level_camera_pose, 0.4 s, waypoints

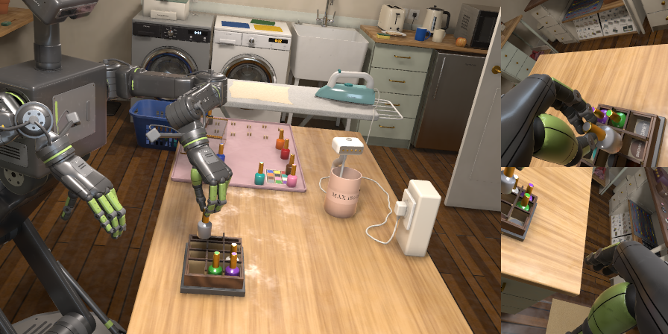R -249 569 930, 0 100 0, 97 0 -24, 96, tips 15 -12 123, 21 106 124, 4 106 125, -13 107 122, -28 104 102. L -35 605 1088, 4 100 -4, -73 6 68, 5, tips 15 -37 123, 24 -58 125, 6 -54 124, -10 -43 56, -22 -41 51. Base. Camera 1626, 4 41 91, 99 -11 0
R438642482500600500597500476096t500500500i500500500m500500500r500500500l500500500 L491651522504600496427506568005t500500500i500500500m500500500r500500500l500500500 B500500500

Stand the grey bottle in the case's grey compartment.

L490652510504600495429506570000t504488496i498512496m500502499r500501500l501500501
